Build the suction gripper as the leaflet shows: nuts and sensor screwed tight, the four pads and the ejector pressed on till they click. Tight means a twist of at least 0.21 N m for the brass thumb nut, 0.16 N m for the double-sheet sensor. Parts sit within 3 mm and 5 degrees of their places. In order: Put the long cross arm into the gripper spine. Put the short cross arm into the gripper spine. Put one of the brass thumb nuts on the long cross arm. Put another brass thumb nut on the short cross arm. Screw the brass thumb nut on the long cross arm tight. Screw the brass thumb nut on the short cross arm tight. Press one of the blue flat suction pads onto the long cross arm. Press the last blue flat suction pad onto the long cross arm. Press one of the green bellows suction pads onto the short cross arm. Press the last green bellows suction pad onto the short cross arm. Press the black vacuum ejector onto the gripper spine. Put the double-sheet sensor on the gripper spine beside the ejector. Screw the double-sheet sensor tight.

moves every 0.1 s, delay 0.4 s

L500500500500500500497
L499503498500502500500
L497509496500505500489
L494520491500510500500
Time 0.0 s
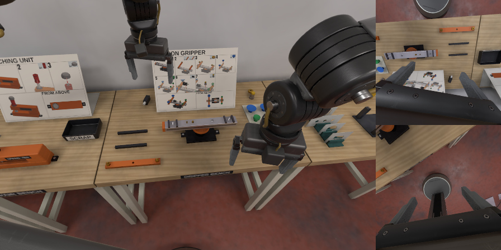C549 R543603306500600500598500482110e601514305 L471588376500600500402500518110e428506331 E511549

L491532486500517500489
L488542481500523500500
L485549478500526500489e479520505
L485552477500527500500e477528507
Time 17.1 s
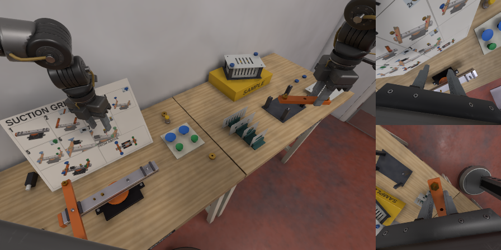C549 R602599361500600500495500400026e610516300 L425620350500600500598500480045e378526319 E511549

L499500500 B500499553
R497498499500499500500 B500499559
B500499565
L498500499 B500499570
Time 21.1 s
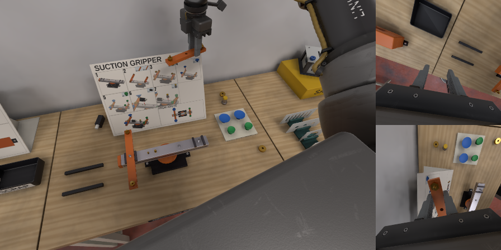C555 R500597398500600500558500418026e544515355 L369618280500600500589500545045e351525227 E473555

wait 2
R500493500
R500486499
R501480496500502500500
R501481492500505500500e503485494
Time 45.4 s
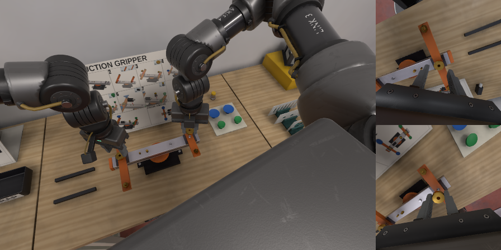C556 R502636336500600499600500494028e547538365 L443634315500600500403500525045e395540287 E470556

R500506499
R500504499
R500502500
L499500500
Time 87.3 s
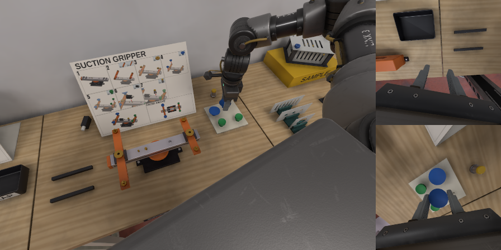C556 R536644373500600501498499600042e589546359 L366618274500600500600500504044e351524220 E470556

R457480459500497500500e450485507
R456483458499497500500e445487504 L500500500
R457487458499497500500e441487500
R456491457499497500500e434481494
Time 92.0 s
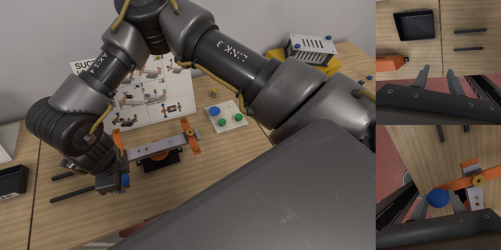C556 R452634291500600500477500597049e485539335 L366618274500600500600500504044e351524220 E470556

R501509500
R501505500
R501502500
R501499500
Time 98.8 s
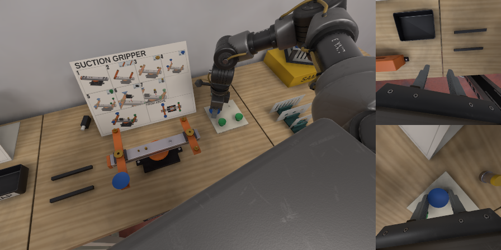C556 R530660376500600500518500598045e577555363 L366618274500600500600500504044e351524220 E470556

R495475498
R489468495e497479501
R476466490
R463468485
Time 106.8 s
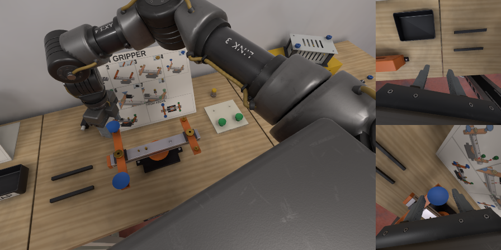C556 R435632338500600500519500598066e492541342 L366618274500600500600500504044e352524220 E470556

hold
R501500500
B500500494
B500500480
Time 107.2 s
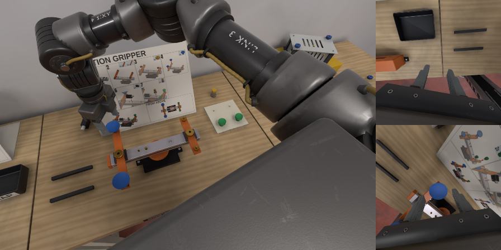C556 R435626338500600500519500598066e492537342 L366618274500600500600500504044e351524220 E470556

R501500501 L501500501 B500500462
B500500448
R503500503 L503499504 B500500441
R502500502 B500500441
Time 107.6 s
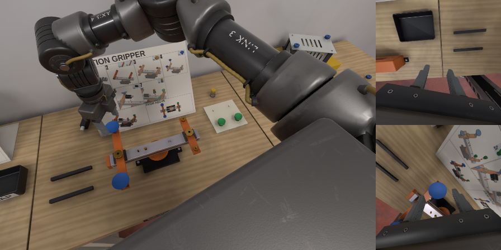C556 R435626338500600500519500598066e492537342 L366618274500600500600500504044e352524219 E470556

B500500449
B500500463
L498500497 B500500481
L498501497
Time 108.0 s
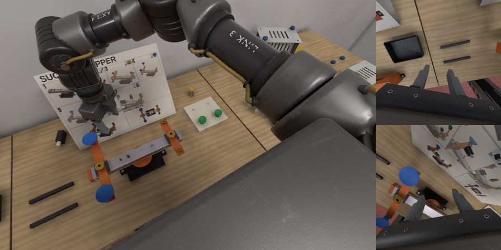C556 R435626338500600500519500598066e490536341 L367618274500600500600500504044e352524216 E470556

R498500498 L498501497
hold
hold
hold
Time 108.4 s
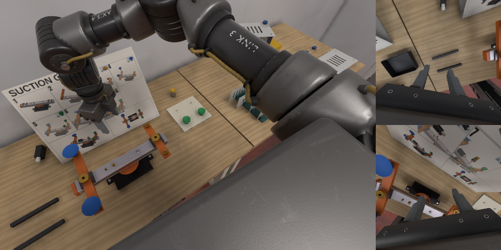C556 R435626338500600500519500598066e492536342 L366618274500600500600500504044e351524220 E470556

hold
hold
hold
R506501502
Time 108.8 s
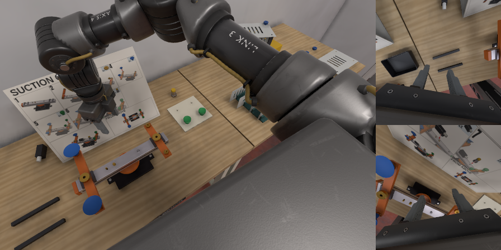C556 R435626338500600500519500598066e493537342 L366618274500600500600500504044e352524220 E470556

R514502507500499500497
R526503513500498500500
R538505518500498500500
R547507523500497500500
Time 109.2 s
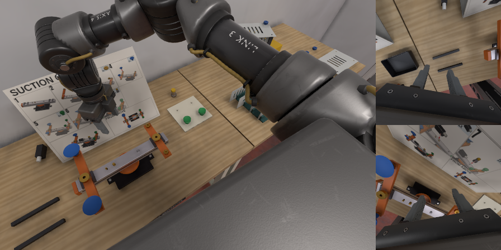C556 R435626338500600500519500598066e493537342 L366618274500600500600500504044e352524220 E470556

R553508525500497500495e547500526
R555509526499497500500e549499523
R554510526499496500500
R553513525500496500500
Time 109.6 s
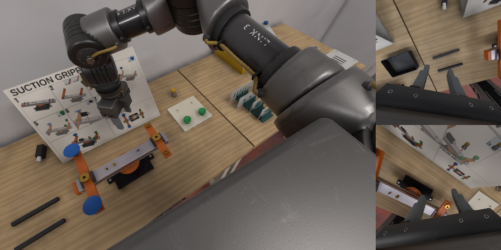C556 R448628344499600500516500599063e502537349 L366618274500600500600500504044e352524220 E470556

R552517525500497499495
R552519525500497499500
R551520525500497500500e544508507
R551520525500497500500
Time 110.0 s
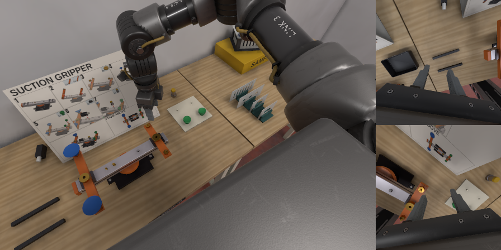C556 R471632356499600500511500599058e524537360 L366618274500600500600500504044e351524220 E470556

R552520524500497500496
R547519522500497500500
R540516519500497500500
R526510513
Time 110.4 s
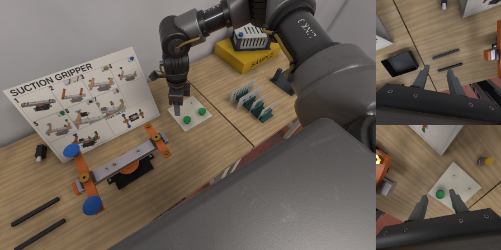C556 R493641367500600500506500600053e544541365 L366618274500600500600500504044e351524220 E470556

R514506507
R506503503
R504501502e501496500
Re499495500
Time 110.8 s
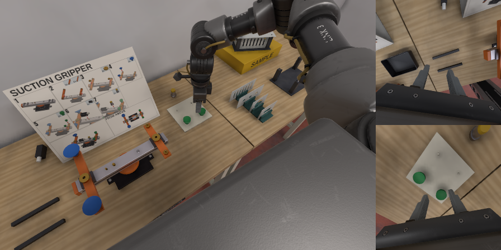C556 R512649376500600499502501600049e561546365 L366618274500600500600500504044e351524220 E470556

R501500500501499500500
hold
R500499500500500500500
hold
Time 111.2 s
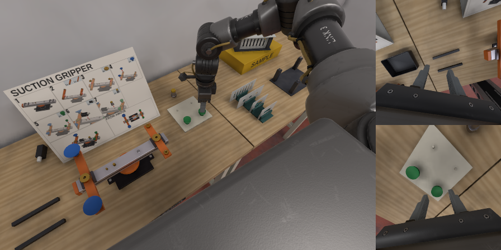C556 R515650377500600500502500600049e565547365 L366619274500600500600500504044e351525220 E470556

hold
R500505499
R500511497
R500517497
R500521498
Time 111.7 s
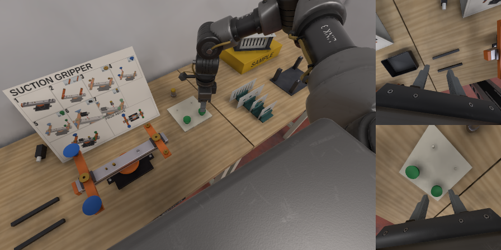C556 R515650377500600500501500600049e565546365 L366618274500600500600500504044e351524220 E470556

R500519499
R501513499e500514500
R500507500
hold
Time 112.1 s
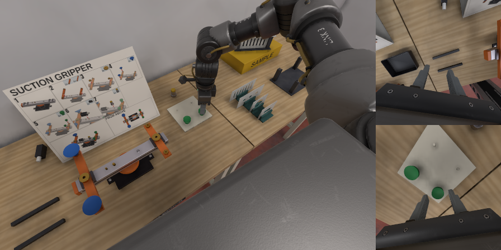C556 R515653377500600500501500600049e564549365 L366618274500600500600500504044e351524220 E470556

hold
R500499499500500500478
hold
hold
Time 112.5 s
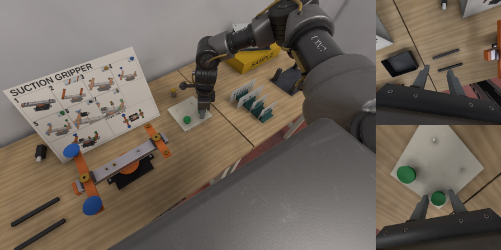C556 R515660376500600500501500600049e563554365 L366618274500600500600500504044e351524220 E470556

hold
R501500500500500500492
hold
hold
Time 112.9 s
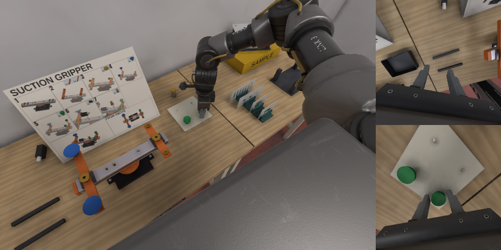C556 R515660376500600500501500600042e563554365 L366618274500600500600500504044e351524220 E470556

R501500501500500499490
hold
hold
R500500501501500500503
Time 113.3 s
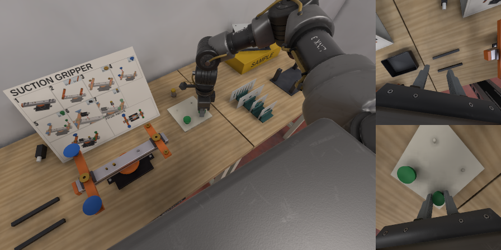C556 R515660376500600500501500600027e563554365 L366618274500600500600500504044e351524220 E470556

hold
hold
R500493500500500500497
R500484499
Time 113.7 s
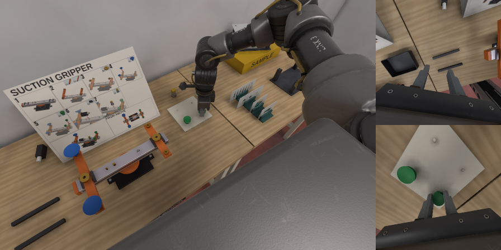C556 R515660376500600500501500600025e563554365 L366618274500600500600500504044e352524220 E470556

R497475495
R493470487500499500497
R485472473500499500508
R477477461499498500500e483485501
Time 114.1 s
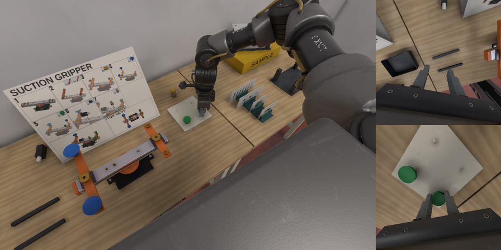C556 R515659376500600500501500600029e563554365 L366618274500600500600500504044e351524220 E470556

R472479453499498500508
R470479449499498499500
R469478447500497500500
R469478447500497500508e456485497
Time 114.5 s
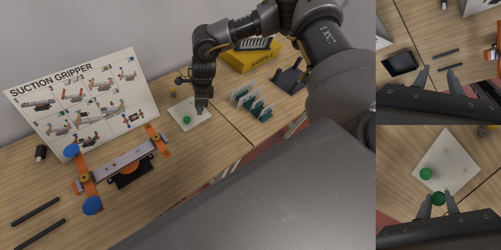C556 R510647368500600501500499600031e564547365 L366618274500600500600500504044e351524220 E470556

R470479447499498500500e449483492
R470479448499498500500e449484490
R472480451499498500500e452486488
R476483458499498500500e457487486
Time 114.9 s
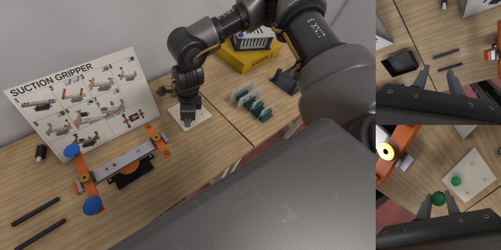C556 R499638349500600501497499600032e551542365 L366619274500600500600500504044e351524220 E470556

R484489472
R491494485
R496497493
R498498496500499500500
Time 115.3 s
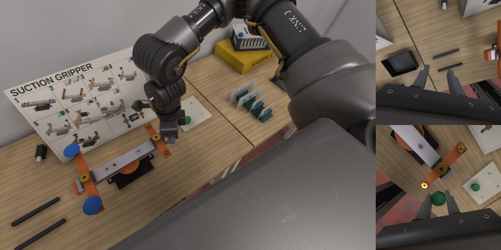C556 R486628324500600501493499600032e529534361 L366618274500600500600500504044e352524220 E470556

hold
hold
hold
hold
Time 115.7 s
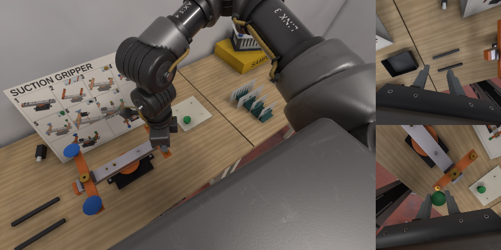C556 R482626318500600500493500600032e520532358 L366618274500600500600500504044e351524220 E470556

hold
hold
hold
hold
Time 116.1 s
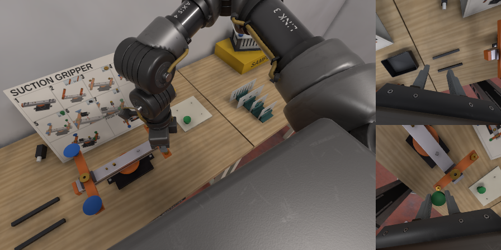C556 R481626318500600500492500600032e519531357 L366618274500600500600500504044e352524220 E470556

R500505499
R500511499
R500514500
R500514501
R501512500
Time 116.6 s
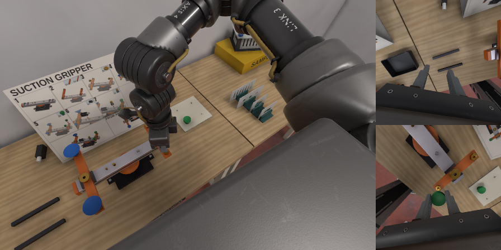C556 R481626317500600500492500600032e519531357 L366618274500600500600500504044e351524220 E470556

R501508500500500500500
R500506500
R500505500
R500504500
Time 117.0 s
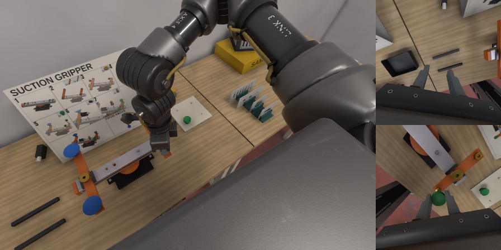C556 R481631317500600500492500600032e518536358 L366618274500600500600500504044e351524220 E470556

hold
hold
hold
R501503500500500500490
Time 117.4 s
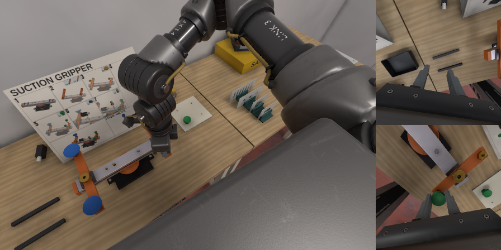C556 R481634317500600500492500600032e518539358 L366618274500600500600500504044e351524220 E470556

R501507500
R500509500
R500510500
R500508500
R501504500
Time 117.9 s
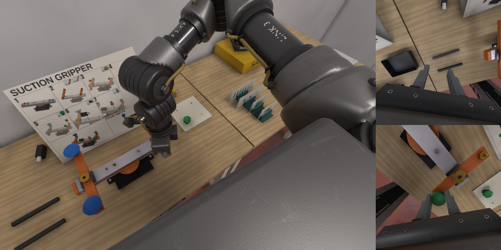C556 R481635317500600500492500600032e518540358 L366618274500600500600500504044e351524220 E470556

R501500500
R501497500
R501496500
hold
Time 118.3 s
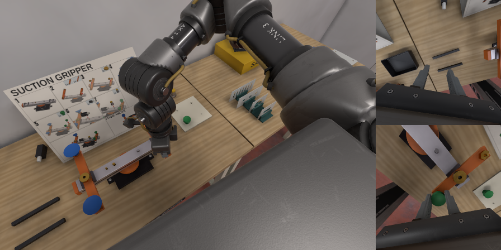C556 R481636318500600500492500600031e517541359 L366618274500600500600500504044e351525221 E470556

hold
hold
R501500500500500500500
hold
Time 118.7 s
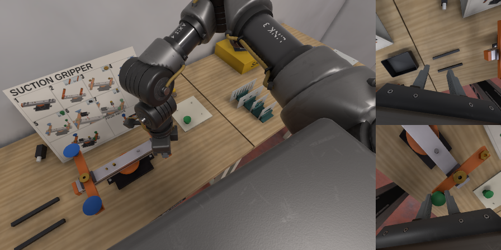C556 R482636317500600500492500600031e518540358 L366618274500600500600500504044e352524220 E470556

hold
hold
R500500500
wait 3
R500500500500500500517
hold
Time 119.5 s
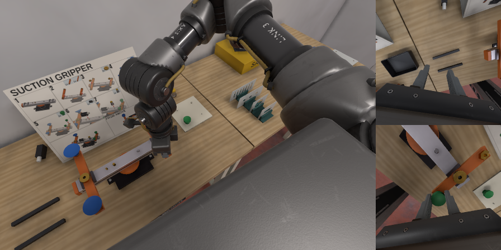C556 R481636317500600500492500600031e518541358 L366618274500600500600500504044e351524220 E470556

hold
hold
hold
R501494500
R501485500
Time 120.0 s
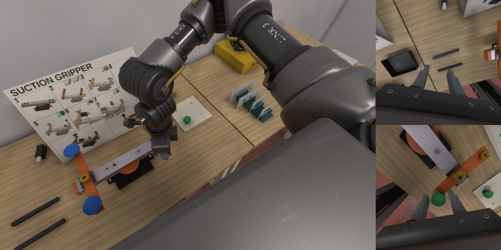C556 R481636317500600500492500600048e518541358 L366618274500600500600500504044e351524220 E470556

R502480503
R503479509
R508486521
R513497536
R517511548499499500500
